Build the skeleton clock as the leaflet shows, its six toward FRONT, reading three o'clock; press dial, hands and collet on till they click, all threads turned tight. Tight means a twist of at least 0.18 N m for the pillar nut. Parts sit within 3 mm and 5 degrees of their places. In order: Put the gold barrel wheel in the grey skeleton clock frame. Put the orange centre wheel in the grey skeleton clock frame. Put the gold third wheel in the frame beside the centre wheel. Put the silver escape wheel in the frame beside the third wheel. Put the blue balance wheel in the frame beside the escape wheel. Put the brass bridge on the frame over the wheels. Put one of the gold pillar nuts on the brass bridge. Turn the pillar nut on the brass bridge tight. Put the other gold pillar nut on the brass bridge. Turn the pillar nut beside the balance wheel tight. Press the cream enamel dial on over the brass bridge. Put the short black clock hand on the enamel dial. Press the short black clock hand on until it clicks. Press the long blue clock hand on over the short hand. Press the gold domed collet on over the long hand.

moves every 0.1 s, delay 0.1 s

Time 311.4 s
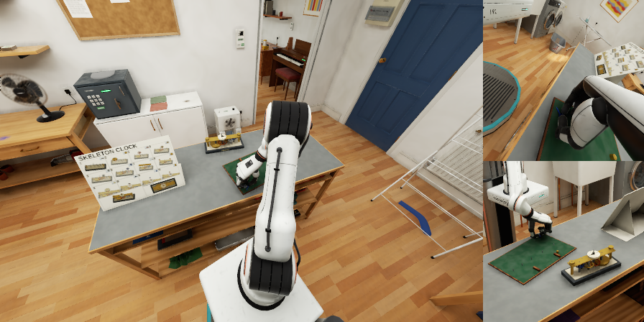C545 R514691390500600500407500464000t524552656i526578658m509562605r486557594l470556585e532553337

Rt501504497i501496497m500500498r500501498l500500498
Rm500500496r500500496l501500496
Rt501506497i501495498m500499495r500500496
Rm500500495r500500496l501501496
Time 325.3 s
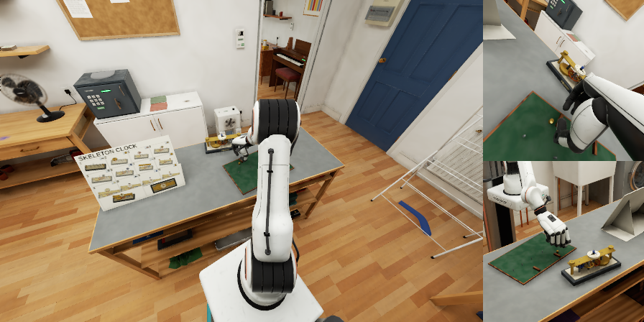C546 R504681437501600501440500580011t524544655i525590657m509562605r486557594l470556584e525550334

hold
hold
hold
hold
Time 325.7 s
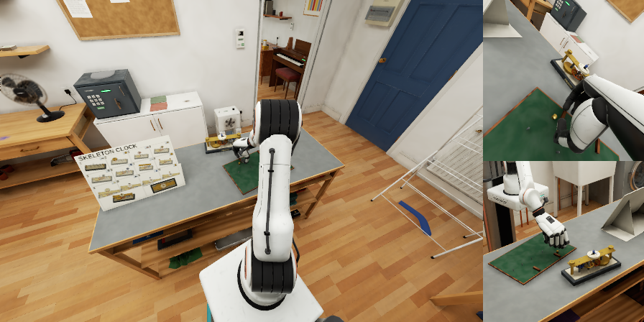C546 R504683436500600500438500579011t524544655i525590657m509562605r486557594l470556584e526551335

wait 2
R499499499
hold
R500499499
hold
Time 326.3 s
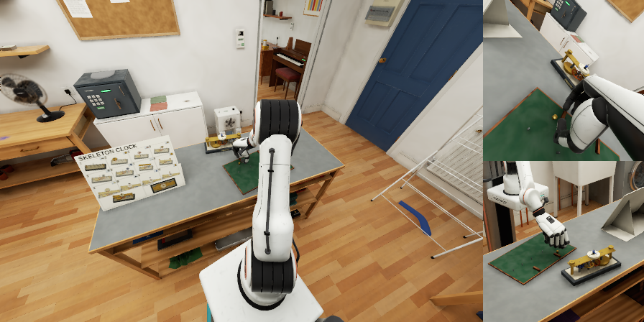C546 R504683436500600500438500579011t524544655i525590657m509562605r486557594l470556584e526551335

hold
R499501499
R498504498
R498505498
R498505498
R498504499
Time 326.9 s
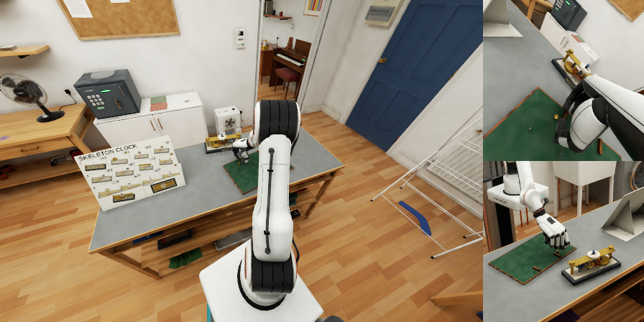C546 R503684436500600500438500579011t524544655i525590657m509562605r486557594l470556584e525552336

R498504499
R499504499
R499504498
R500504498
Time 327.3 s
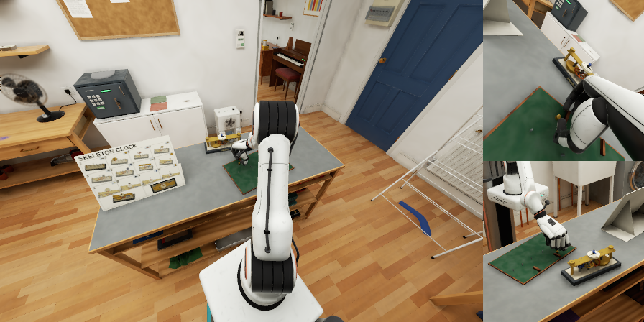C546 R503687436500600500438500579011t524544655i525590657m509562605r486557594l470556584e525553337

R500505499
R500505499
R500505499
R500504499
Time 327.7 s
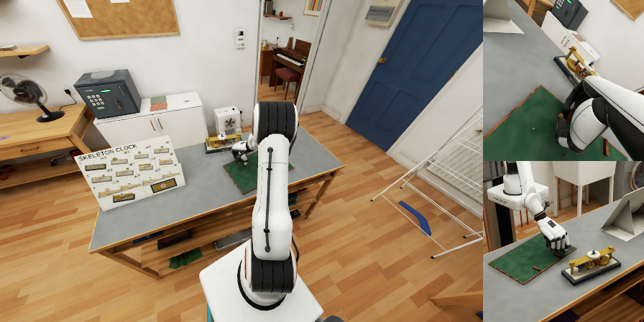C546 R503689435500600500438500579011t524544655i525590657m509562605r486557594l470556584e525554338

R500504499
R500504499500500500500
R500505499
R500505499
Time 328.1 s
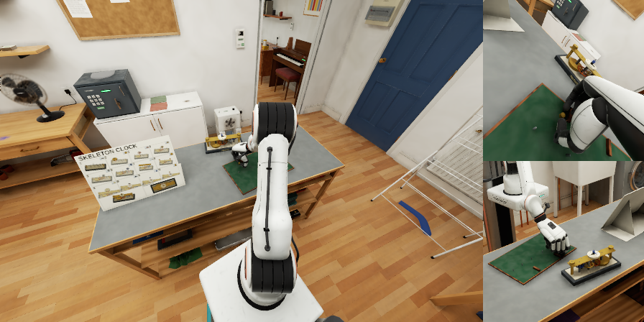C546 R502692435500600500438500579011t524544655i525590657m509562605r486557594l470556584e525555340

R500503499
R500498498
hold
hold
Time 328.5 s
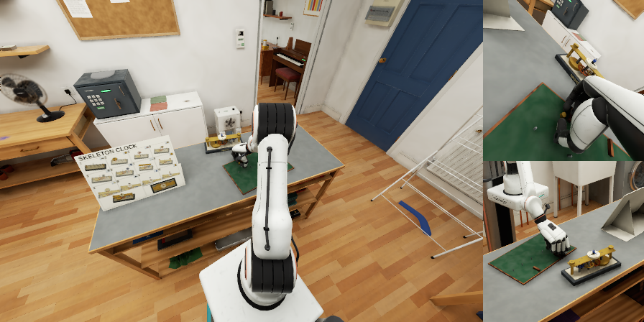C546 R502692435500600500438500579010t524544655i525590657m509562605r486557594l470556584e525555340

hold
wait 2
R500496500t500505500i500496500
R500492500t501506500i501495500
Rt500505500i501494500
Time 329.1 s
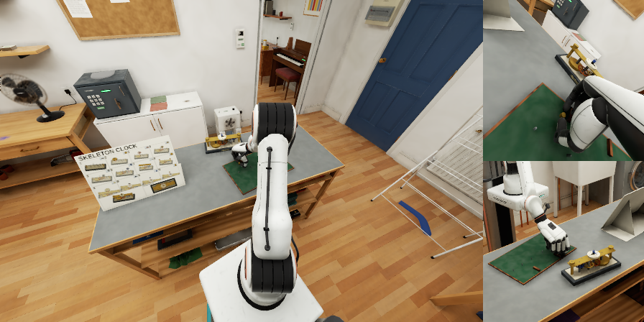C546 R502691436500600500438500579005t524548655i525587657m509562605r486557594l470556584e525554339

Rt500503500i501494500
Rt500502500i501494500
Rt500502500i500494500
Rt500503500i500494500
